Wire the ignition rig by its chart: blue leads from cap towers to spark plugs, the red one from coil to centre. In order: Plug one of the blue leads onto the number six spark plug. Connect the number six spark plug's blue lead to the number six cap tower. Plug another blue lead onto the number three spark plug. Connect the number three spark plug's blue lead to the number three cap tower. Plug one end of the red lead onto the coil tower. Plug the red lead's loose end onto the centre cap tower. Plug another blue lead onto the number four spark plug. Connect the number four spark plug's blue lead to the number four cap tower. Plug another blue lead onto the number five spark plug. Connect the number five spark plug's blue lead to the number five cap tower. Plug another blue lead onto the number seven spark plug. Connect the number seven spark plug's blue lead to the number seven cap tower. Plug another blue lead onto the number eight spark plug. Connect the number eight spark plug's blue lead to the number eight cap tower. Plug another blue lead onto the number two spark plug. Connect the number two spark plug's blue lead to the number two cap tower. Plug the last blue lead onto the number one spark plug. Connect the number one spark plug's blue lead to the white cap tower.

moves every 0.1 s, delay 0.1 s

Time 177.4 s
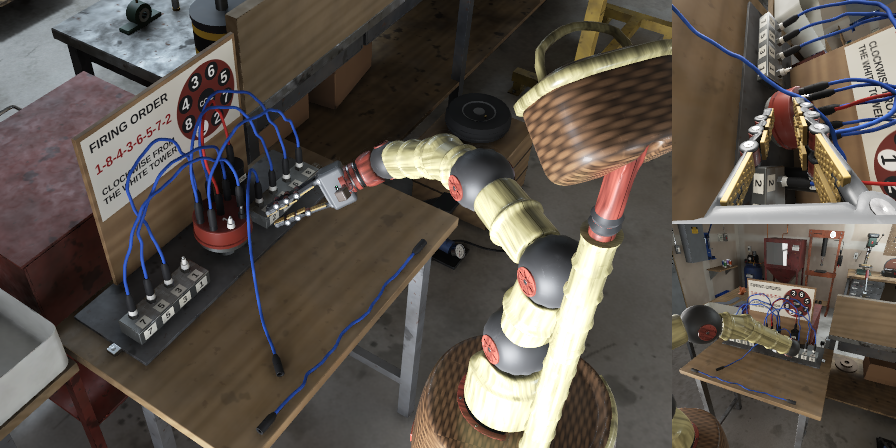C544 R460818579414547480450415517025e556730510

R500498465531470496500
R500499465531469496500
R500500466530467497500
R500502466528467498500
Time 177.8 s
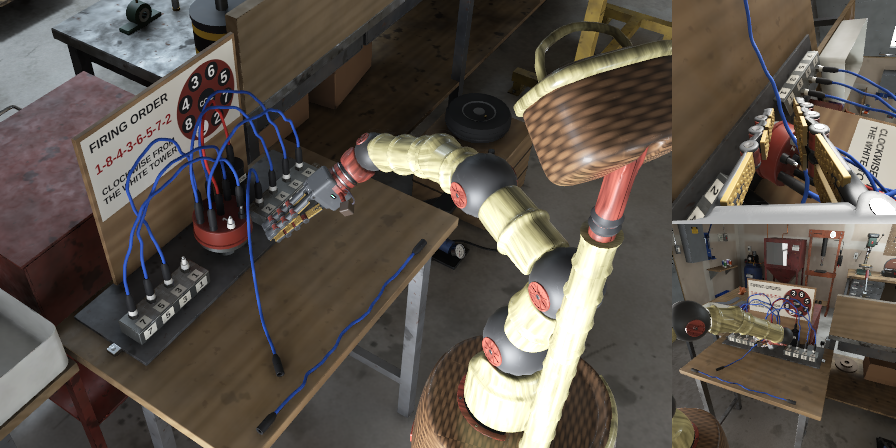C544 R460819564429564470452426453025e555727503

R500503467527466498500
R501504467526465498500
R501505468525465499500
R501507468523464499500
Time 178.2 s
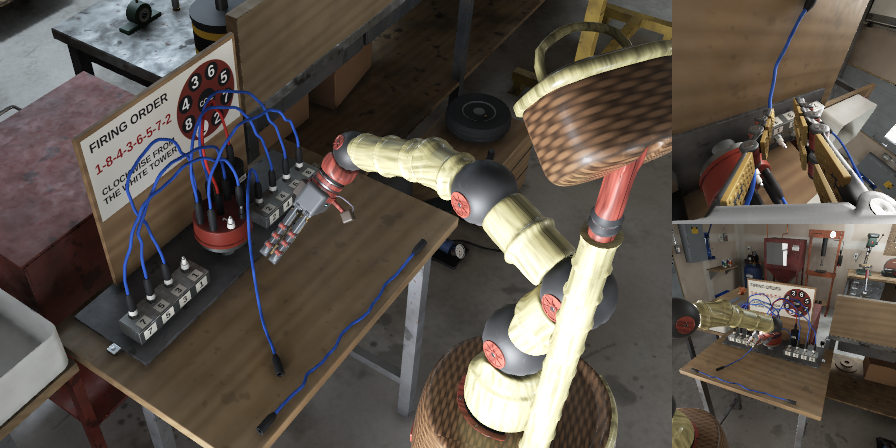C544 R460820553445576466479448417025e554725497

R500508469522463499500
R500508469520463499500
R500510470519462500500
R501510470518461500500
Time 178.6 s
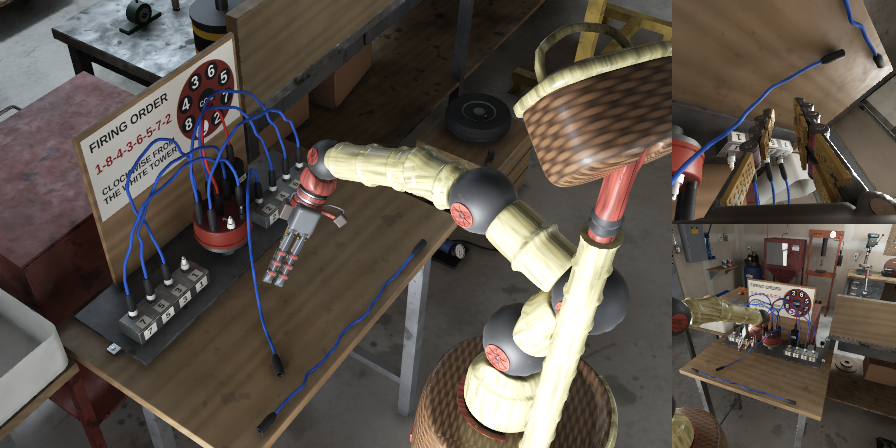C544 R460825539465588468532479408025e553725492

R501511470517461500500
R501511470516461499500
R501512471515460499500
R501511471514460499500
